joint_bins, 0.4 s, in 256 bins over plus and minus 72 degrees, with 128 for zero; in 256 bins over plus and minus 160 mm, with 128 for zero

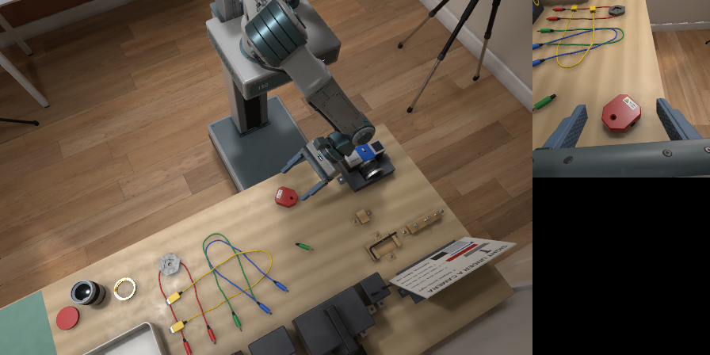R joints 27 55 40 118 87 -85 162, 504 -137 926, 5 -81 -59, -100 -7 1, 87. Torso joints 592. Base. Camera 820 -374 1841, -37 17 -91, 46 89 -2

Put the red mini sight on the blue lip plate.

128 134 125 121 130 126 132 201 128 128 128 128
